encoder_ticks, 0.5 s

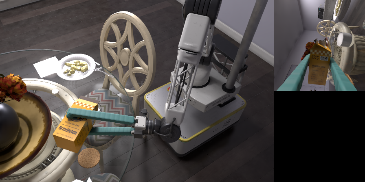R joints -35 34 117 -105 82 62, 975 169 902, 79 -61 0, 0 0 -100, 96. Torso joints 151. Camera 1134 888 1853, -38 -56 -74, -84 55 1
1645,2437,3381,855,2979,2756,96,151

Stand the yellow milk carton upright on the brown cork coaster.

1626,2418,3335,913,2935,2498,80,152
